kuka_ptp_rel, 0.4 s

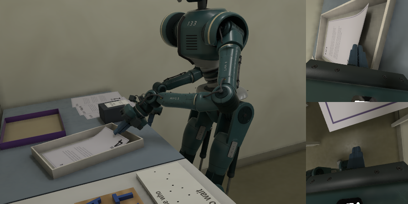R joints -41 8 1 124 4 -61 9, 238 -263 716, 38 -3 -92, -8 -100 0, 0. L joints 37 39 -65 106 13 -48 -19, 529 98 861, 72 -31 -62, -68 -11 -73, 1. Torso joints 433. Base. Camera 915 1411 1385, -38 -88 -29, -91 42 -9

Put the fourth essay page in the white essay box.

R: GRIP(0.4)
L: PTP_REL {A1 -0.17, A2 0.06, A3 -0.02, A4 -0.05, A5 -0.17, A6 0.18, A7 0.08}
L: GRIP(0.0)
